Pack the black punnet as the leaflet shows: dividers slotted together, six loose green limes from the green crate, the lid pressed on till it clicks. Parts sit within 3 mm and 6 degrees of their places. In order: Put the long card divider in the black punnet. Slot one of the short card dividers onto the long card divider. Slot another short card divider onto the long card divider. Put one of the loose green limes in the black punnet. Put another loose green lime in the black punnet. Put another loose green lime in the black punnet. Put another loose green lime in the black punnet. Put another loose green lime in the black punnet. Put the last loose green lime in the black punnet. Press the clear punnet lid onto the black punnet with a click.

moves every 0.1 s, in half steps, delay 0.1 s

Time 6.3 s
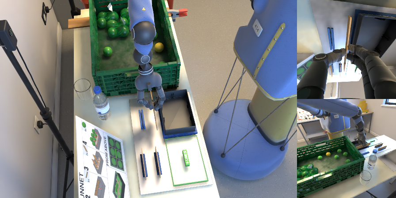C556 R499784438514596474598491517000t500489676i515508677m485508677e480659560

R597490513500500498500e504492499
R585496511
R564498506
R544498503
R522498501
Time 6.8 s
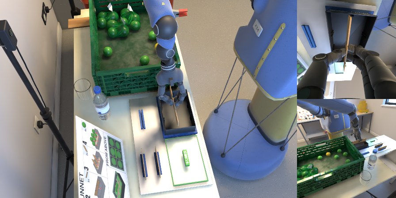C556 R520782441514595474598490516000t500489676i515508677m485508677e481656558

hold
hold
hold
R504506499499500504500
R506516501499502506500
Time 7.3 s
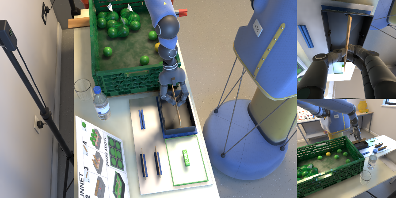C556 R522782441514595474598490517000t500489676i515508677m485508677e480656558

R506522501
R504524501502500502500
R502524498
R502524498e493516495
R502522500e494516499
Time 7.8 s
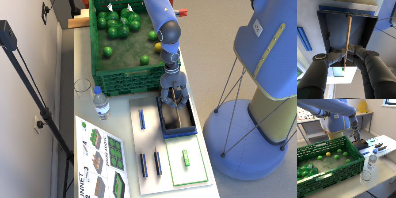C556 R522789441512596474598492516000t500489676i515508677m485508677e479659555

R502524500e494518497
R502528498
R502530498
R502528498
R502524498
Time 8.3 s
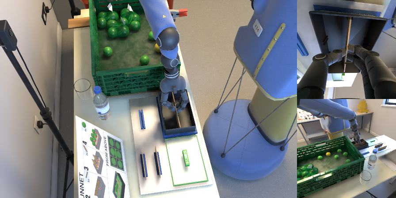C556 R522797442512596474598492516000t500489676i515508677m485508677e477664553

R502512500
hold
hold
hold
Rt500514493i500489495m500489495
Rt500499500i500499500m500499500
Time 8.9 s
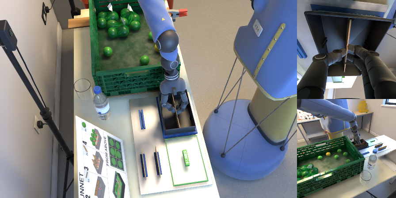C556 R522799442512596474598493516000t500490676i515509677m485508677e476666553

Rt500499500i500501500m500501500
R502502498t500498500i500503500m500503500
Rt500497500i500504500m500504500
Rt500493500i500508500m500508500
Rt500493500
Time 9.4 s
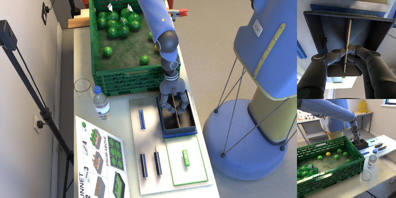C556 R522799442512596474598492516004t500486676i515512678m485512678e476667552

Rt500496500
hold
hold
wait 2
R502482498t500491500i500509500m500509500
R502464498t500488500i500512500m500512500
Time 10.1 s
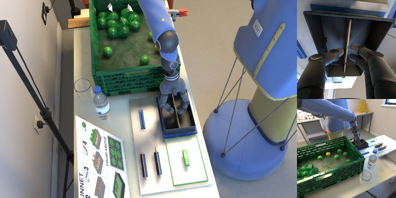C556 R522798442512596474598493516018t500479676i515520678m485519678e476666553

R499446492e513462510
R495438477500500502500e515454496
R482450447499502508500
R470474418500502512500m500501500
R462486405500504514500
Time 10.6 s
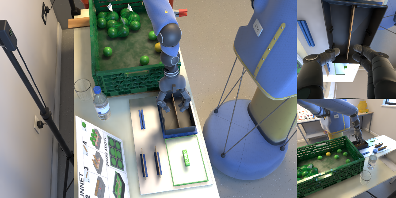C556 R519787434508596473599496515039t500469676i515530678m485530678e479657550

R463486403499504518500e509480406
R464486403499504520500e513478403
R466488406499504520500e515484403
R464492405497504520500e517490405
R462494405497504520500
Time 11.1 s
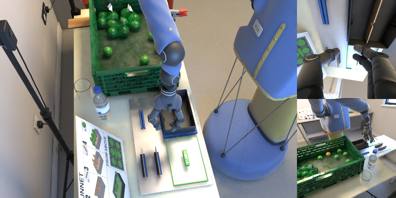C556 R508784409492596473599511512039t500468676i515530678m485530678e482652524

R465498412497504518500
R472498423498504514500
R480498446498502510500
R487498466499500508500
R495498483
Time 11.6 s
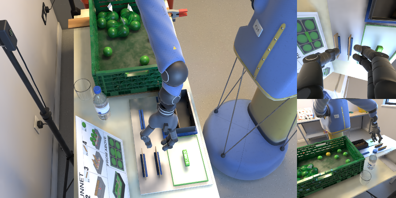C556 R500784389481594473597523510039t500468676i515530678m485530678e487652502

hold
R502498498
hold
Rt500503500i500496500m500496500
R500502498501500494500t500504500m500495500
R500508498502498486500i500496500e488520514
R498514498503496478500t500504500i500496500m500495500e482530522
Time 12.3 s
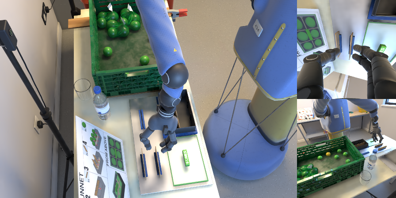C556 R499784388483595473597521510033t500471676i515527678m485527678e486653503

R498520498504494472500t500504500i500496500m500495500e478542523
R496524497505494468500i500496500e474552522
R499528496505496468500t500503500i500496500m500495500e478552513
R498536498504496474500t500503500i500496500m500495500
R500544498503496482500t500503500i500496500
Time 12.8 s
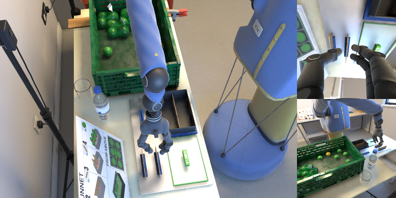C556 R499790387506597476599497514024t500476676i515522678m485521678e482662506

R500540498t500503500i500496500m500495500
R502530498t500503500i500496500m500495500
R502516500t500503500i500496500m500495500
Rt500503501i500496500m500495500
Rt500503501i500496500m500495500
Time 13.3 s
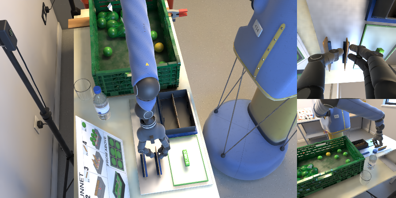C556 R499800387514596478598489516013t500480676i515517678m485514678e479671506

Rt500504500i500496500m500495500
Rt500505500i500496500m500495500
Rt500505500i500496500
Rt500505500i500495500m500500499
Rt500502500i500495500m500501499
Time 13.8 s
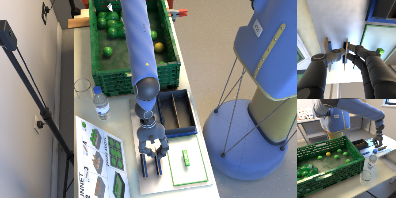C556 R499799387514596478598489516001t500486677i515511678m485509679e479671506

R502496498t500510496i500493497m500490496
R502482500t500520490i500486493m500481492
R504466503500502500500t500528483i500479488m500475488
R513452520502514500500t500527484m500477489
R524448538504526501500t500527485i500480490m500477489e501468535
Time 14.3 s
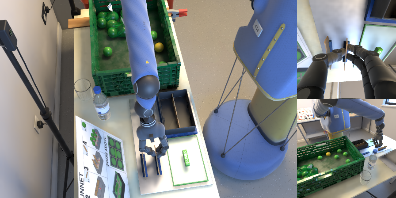C556 R499796388514596477598489515000t500489676i515508677m485508678e480669507

R527448545506534501500e502464537
R527454545506536499500
R527462545506538499500
R525468546506538499500
R525478544506538501500
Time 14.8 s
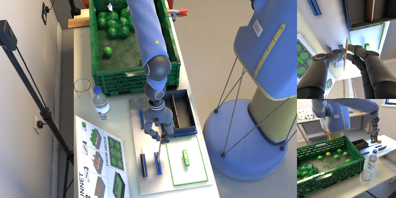C556 R505784399507597478598490485000t500489676i515508677m485507678e480661517

R528482543506538501500e501484520
R527488545504536501500e503484519
R527490545504536501500
R527496545504538501500
R525498544502538502500
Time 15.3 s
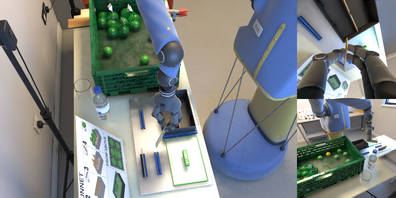C556 R511780412499598480587491452000t500489676i515508677m485507678e480656523

R525500544502538502500
R525502544500538502500
R525504544500538502500e500496510
R527506545500536502500e501494508
R529504547500538502500e501494506
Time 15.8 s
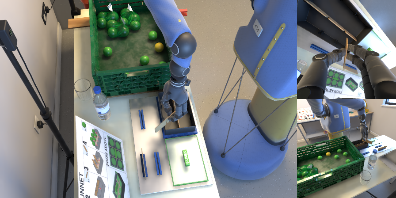C556 R517781424490598482565492425000t500489676i515508677m485507678e480655527

R527504549498538502500e503496507
R528504551498538502500
R530504553497536504500
R533504558497536504500
R533504558496534501500
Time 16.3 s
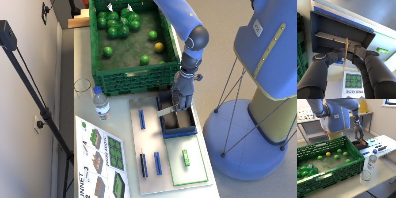C556 R524782438482597484536491407000t500489676i515508677m485507678e481653528

R529502549498528502500
R519500533500518502500
R512498516500508502500
hold
hold
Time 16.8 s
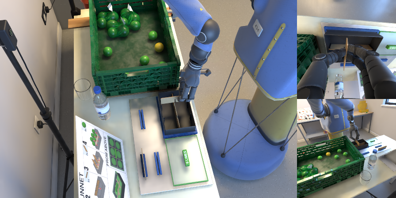C556 R530783449477596485516489402000t500489676i515508677m485507678e482651528

hold
R503502496508498503500e513478470
R503506494513498508500e524462439
R503512492511498508500e523470441
R503520496506498503500e513488466
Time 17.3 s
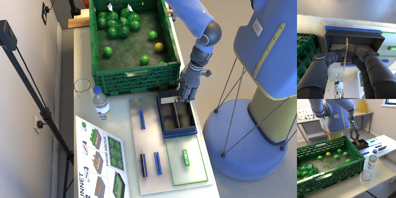C556 R530784448474596490517495402000t500489676i515508677m485507678e486645517

R500524502e503506482
R502526502
R502526500500500500500
R502524498
R502528498
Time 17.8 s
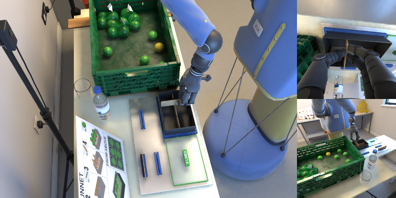C556 R529791449474596492518496402000t500489676i515508677m485507678e486648514

R502532498
R502532498
R504526501
R504514501
hold
